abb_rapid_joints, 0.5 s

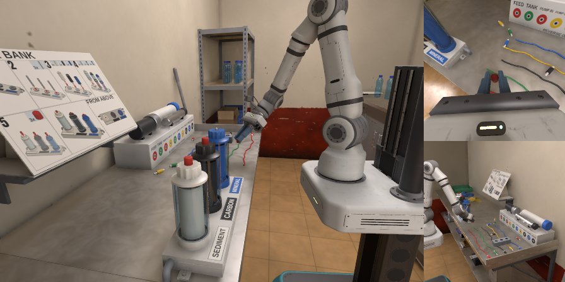R joints 48 10 143 79 48 38, 415 -150 113, 66 35 -66, 46 -89 -1, 17. Torso joints 495. Base. Camera 431 832 413, 9 -95 -30, -100 -9 -3
MoveAbsJ [47.6,9.7,142.9,79.0,47.5,37.9], vmax, fine, tool0;
g_MoveTo 16.7;
Set_torso [494.5];
Set_base [0.0,0.0,0.0];

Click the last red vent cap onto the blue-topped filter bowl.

MoveAbsJ [30.5,-2.4,140.7,70.7,48.1,57.8], vmax, fine, tool0;
g_MoveTo 0.3;
Set_base [-0.1,0.0,0.0];
